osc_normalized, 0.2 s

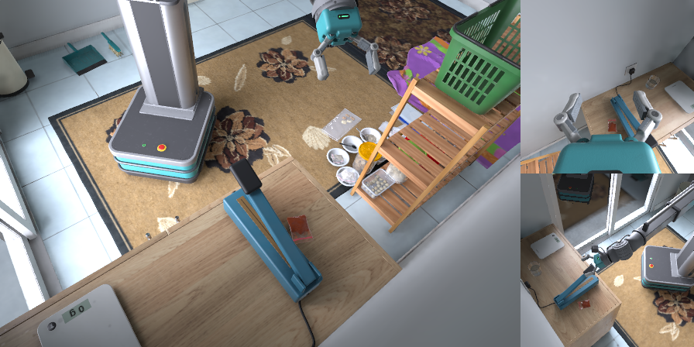R 815 756 518, 85 32 -42, 35 -94 -1, 70. Camera 1229 663 834, -56 -4 -83, -14 99 5

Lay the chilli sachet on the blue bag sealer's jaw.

[0.000, 0.001, -0.099, 0.000, 0.000, 0.000, -1.00]
